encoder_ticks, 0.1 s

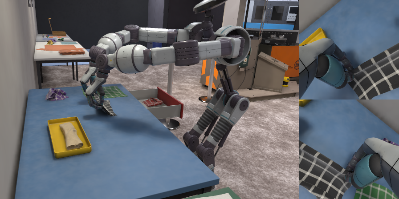R joints 119 32 -105 81 80 -67 52, 836 -124 923, -34 -2 -94, 94 0 -34, 0, tips 21 51 151, 28 69 154, 5 64 152. L joints 117 30 -103 80 79 -68 54, 839 96 918, -35 1 -94, -94 -1 35, 0, tips 24 -54 151, 31 -72 154, 6 -67 153. Torso joints 453. Base. Camera 1093 1460 1433, -36 -88 -33, -93 36 4
3396,2417,855,2973,2962,1289,2637,0,21,51,151,28,69,154,5,64,152,3380,2388,874,2955,2952,1274,2658,0,24,-54,151,31,-72,154,6,-67,153,453,0,0,2048

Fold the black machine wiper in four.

3413,2441,855,3028,2910,1307,2686,0,25,77,140,29,49,146,6,58,149,3400,2408,869,3006,2908,1291,2703,0,25,-77,140,29,-52,146,6,-62,150,453,0,0,2048
